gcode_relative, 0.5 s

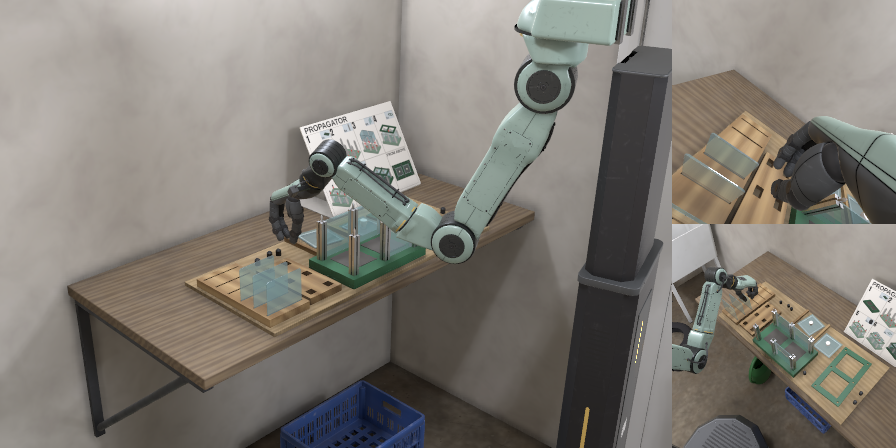R 661 81 1034, 0 0 -100, 96 -28 0, 15, tips 19 39 149, 31 73 150, 8 73 150, -13 48 80. Base. Camera -383 1640 1913, 46 -79 -41, -86 -50 0

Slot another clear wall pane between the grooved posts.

G91 G1 X39.7 Y73.2 Z-34.4 A0.1 B0.6 C1.4 S15.3
